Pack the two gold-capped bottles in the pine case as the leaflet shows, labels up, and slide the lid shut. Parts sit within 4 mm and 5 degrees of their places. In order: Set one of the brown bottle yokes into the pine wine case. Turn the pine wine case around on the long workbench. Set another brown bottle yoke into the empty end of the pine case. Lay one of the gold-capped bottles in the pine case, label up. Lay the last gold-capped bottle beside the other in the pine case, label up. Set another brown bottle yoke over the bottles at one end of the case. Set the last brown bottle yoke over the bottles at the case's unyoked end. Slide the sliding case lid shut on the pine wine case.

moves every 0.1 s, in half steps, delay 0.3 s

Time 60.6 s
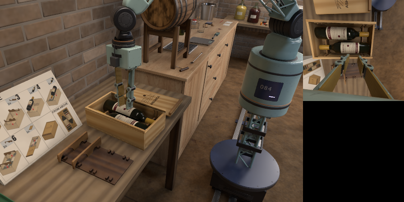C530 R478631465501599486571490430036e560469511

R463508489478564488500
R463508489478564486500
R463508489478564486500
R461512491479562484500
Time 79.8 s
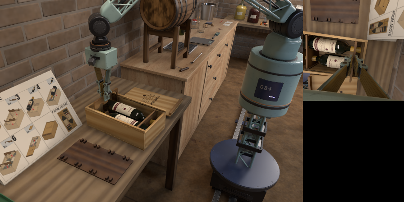C530 R452645498500600500414500551007e543489524

R500544500
R500540500
R500528500
R500512500
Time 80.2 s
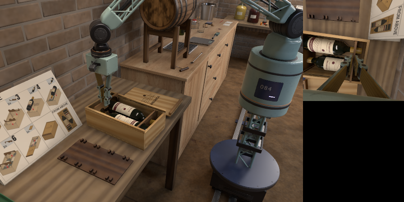C530 R452653498500600500414500551007e540494523

hold
hold
R502500500500500500515
hold
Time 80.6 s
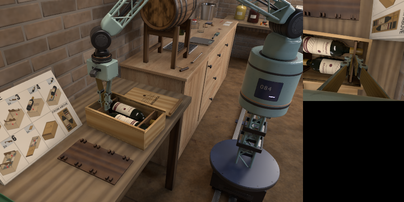C530 R452657498499600500414499551007e539496523

hold
hold
R500496500
R500472500
R502446500500498500522
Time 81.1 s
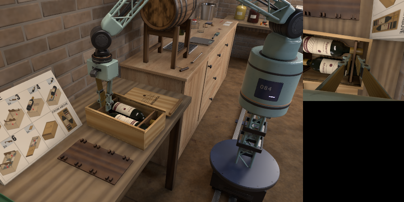C530 R452657498500600500414499551022e540496523

R509428504502488500500
R521426508506476503500
R536442515509460506500
R551460520513448507500
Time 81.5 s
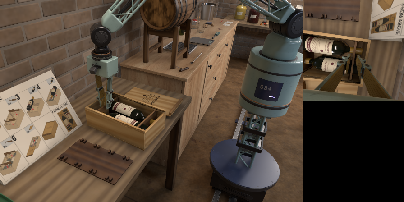C530 R452649498499600500413499550038e543489523

R557482523515440507500
R559492521517434505500
R561494522515432505500
R561496522516434503500
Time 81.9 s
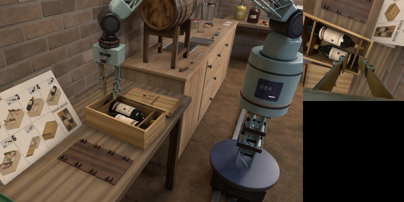C530 R461638502493600506402492520044e552473523

R563496524514434503500
R561498524514434503500
R561498524512434500500
R563500522510434500500
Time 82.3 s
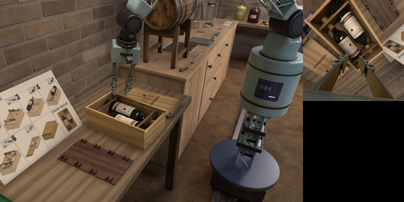C530 R474637507483598510406487469044e561462522

R565502524508434500500
R566504527506434499500
R566504527504434499500
R564506526504436499500
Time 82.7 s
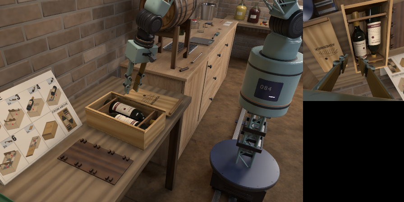C530 R488637511476597507434489426044e568454525

R557506523504446499500
R550510518502456500500
R546512515502460500500
R554514518502456502500
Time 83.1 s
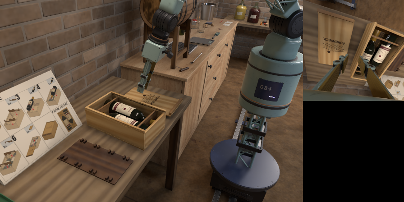C530 R501637517473596498477491403044e571448532

R567518523503446505500
R574520526502438509500
R584522528504428511500
R586522530500426512500
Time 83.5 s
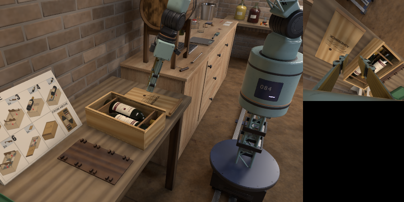C530 R511638520473596490510493401044e572446538

R586522530496430511500
R586526528492432511500
R588528529488434512500
R578526527484446509500
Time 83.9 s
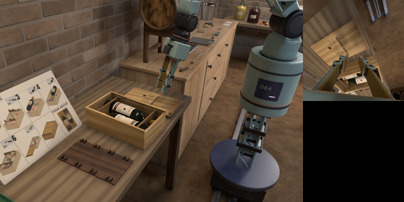C530 R527642526471593478557498418044e569447549

R561520520484460507500
R539512509489476504500
hold
hold
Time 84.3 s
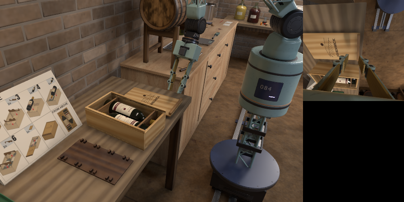C530 R544647532475588460586501448044e560455568

R500502500
R500502502500498498500
hold
hold
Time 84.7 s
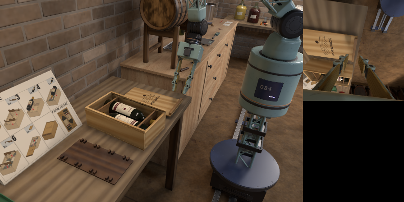C530 R548648533477586455589501455044e559457571

R497516493
R494534489
R491554484
R491558482
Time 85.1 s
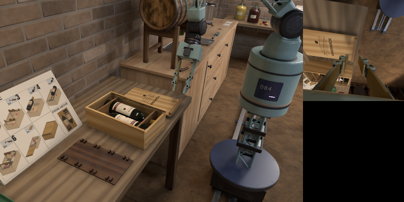C530 R547648533478587455589500455044e558458571

R493552484
R496542489
R497532493
R497528495
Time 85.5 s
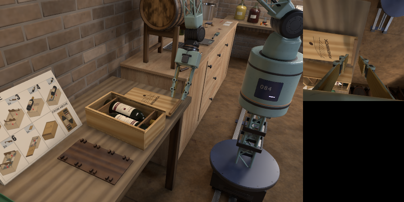C530 R546660529478587455590500456044e549470568

R500516498
hold
R500502500
R500504500500500500460
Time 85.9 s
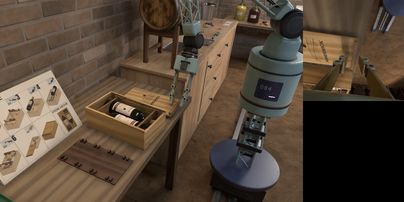C530 R545666528478587455590500455044e544477566

R500502498500500500460
R500502498500500498460
R500502498498500498462
hold
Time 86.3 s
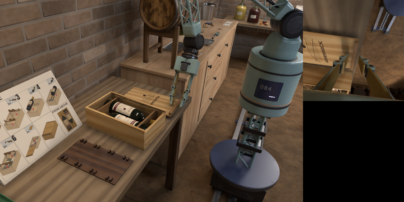C530 R545666528477587455590501455043e544477566

hold
hold
hold
hold
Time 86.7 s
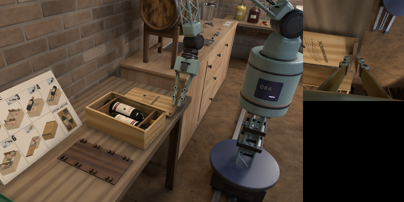C530 R545666528478587455590500455013e544477566

hold
R500476502
R500448502
R500420500
R499406496
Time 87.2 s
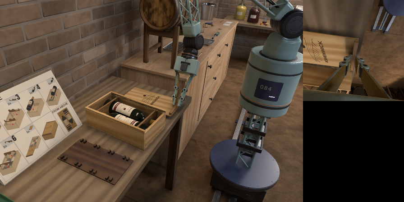C530 R545665528478586455589499455013e545475567

R499402486
R500408467
R502432435500500502500
R505452409
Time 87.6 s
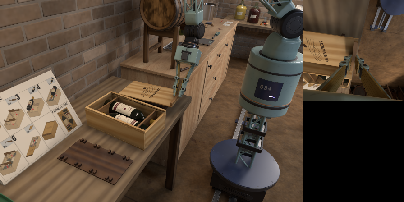C530 R545646527478587455589499455013e561455565

R508468394499502504500
R513476390
R517482391
R523486390497500504500
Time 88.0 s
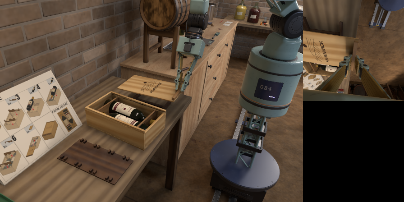C530 R546635509478587457589499454013e573443547

R529488391497502504500
R532490394
R538494395497500504500
R542498398498500502500
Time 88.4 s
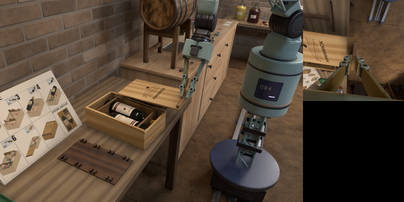C530 R551632486476587457588500452013e582440526

R547502401
R551504402498500502500
R557506403497500504500
R560510408497502504500
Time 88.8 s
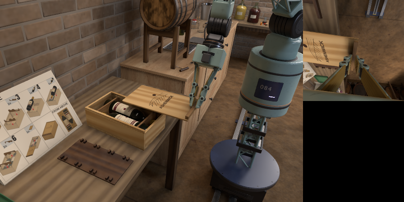C530 R559631464476587458587501451013e592440507

R564512410
R567514413
R573518416500500500500
R572522422
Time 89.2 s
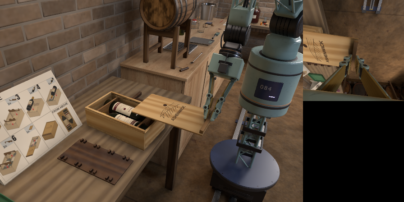C530 R572633443473587458586502449013e603443487

R560530440
R542538461498498502500
R520544481
R501542496
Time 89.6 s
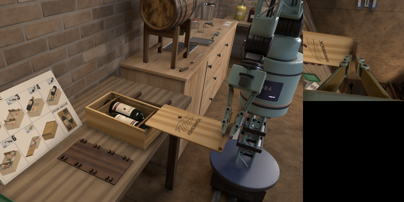C530 R587638427473587459585502448013e615447470

R486526508
R484510511
R490500508
R495498503502502502500
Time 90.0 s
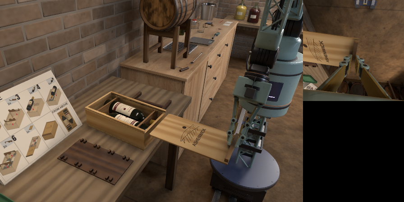C530 R588647425473586457586501449013e612456463

hold
hold
R497492506
R492488509
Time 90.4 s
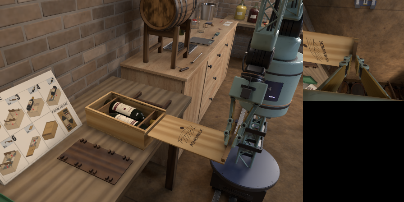C530 R587647426473587458585501448013e611456464

R488488512502500502500
R486496510
R491500506
R496500501
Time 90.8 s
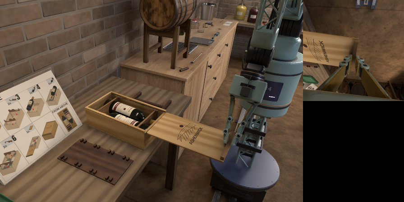C530 R585645427473587458586501448013e610454466

hold
hold
R482502511501500504500
R461506521
